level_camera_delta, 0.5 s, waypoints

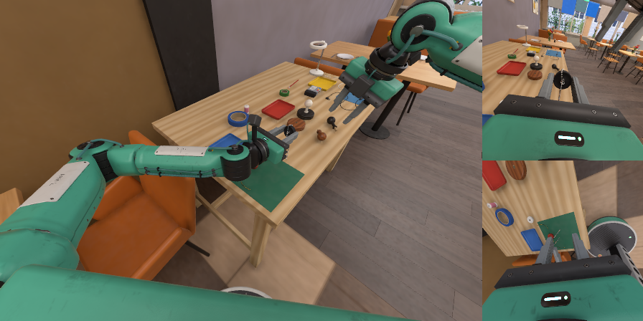R 267 264 420, -17 96 22, 60 28 -75, 39. L 143 341 435, 74 7 67, 67 0 -74, 36. Camera 549, 0 73 68, 100 0 0

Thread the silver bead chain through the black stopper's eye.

R565498478500500500499 L469497527477474521497
